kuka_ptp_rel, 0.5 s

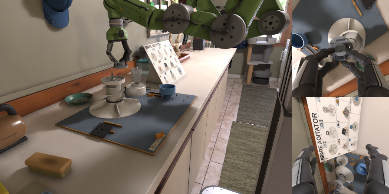R joints 17 -33 95 77 130 146 -70, 489 -288 1225, 47 0 -88, -88 1 -47, 126, tips 18 -74 147, 18 74 147, -18 74 147, -18 -74 147. L joints -5 20 72 20 119 149 -8, 599 153 1144, -1 0 -100, 67 74 0, 25, tips 18 20 147, 18 -21 147, -18 -11 144, -18 12 144. Torso joints 844. Base. Camera 79 870 1299, 44 -82 -36, -89 -46 -3

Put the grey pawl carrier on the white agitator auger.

R: PTP_REL {A1 0.04, A2 -0.15, A3 0.04, A4 0.15, A5 0.00, A6 0.05, A7 -0.06}
L: PTP_REL {A1 2.97, A2 8.61, A3 -11.54, A4 1.64, A5 2.19, A6 -2.92, A7 8.82}
L: GRIP(10.8)
L: SET_thumb({thumb_x 0.0, thumb_y -0.6, thumb_z -0.6})
L: SET_index({index_x 0.0, index_y 4.4, index_z -2.7})
L: SET_middle({middle_x 0.0, middle_y 2.7, middle_z -1.6})
L: SET_ring({ring_x 0.0, ring_y -3.5, ring_z -1.6})
